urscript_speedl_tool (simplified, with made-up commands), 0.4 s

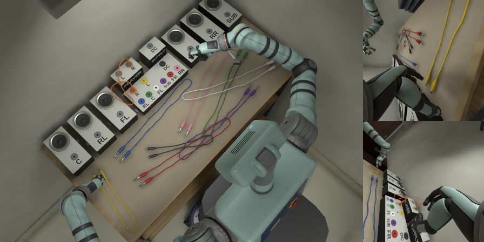R 50 1190 678, -50 86 -6, -86 -50 -11, 12, tips 14 22 91, 14 57 91, 5 36 62. L -355 1375 239, -38 85 36, -82 -12 -57, 48, tips 13 2 104, 13 -81 105, 6 -37 62. Base. Camera 1421, 0 94 34, 100 0 0

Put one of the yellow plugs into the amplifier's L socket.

right: speedl(in_tool([0.000, 0.000, 0.000, 0.00, 0.00, 0.00]), a=5)
right: rq_move(215)
right: set_thumb([0.000, 0.000, 0.000])
right: set_index([0.000, 0.000, 0.000])
right: set_middle([0.000, 0.000, 0.000])
left: speedl(in_tool([0.016, -0.002, 0.042, -0.08, 0.00, 0.05]), a=5)
left: rq_move(102)
left: set_thumb([0.000, 0.000, 0.000])
left: set_index([0.000, 0.000, 0.000])
left: set_middle([0.000, 0.000, 0.000])
set_base([0.000, 0.000, 0.000])
